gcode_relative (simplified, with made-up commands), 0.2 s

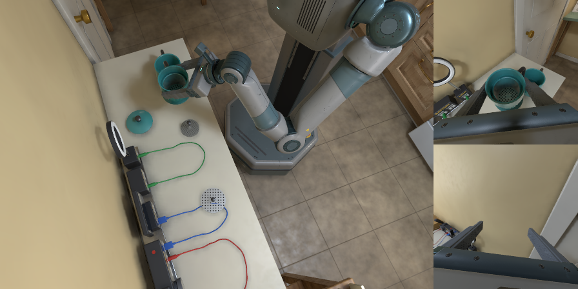R 492 -412 1432, 95 7 -29, 7 -100 -1, 128. L 507 -161 1064, 37 -69 -62, -88 -47 -1, 96. Base. Camera 784 322 1917, -25 -25 -94, -72 70 1

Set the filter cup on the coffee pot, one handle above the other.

T2 G91 G1 X-9.2 Y-17.7 Z0.7 A0.1 B0.4 C-1.5 S88.0
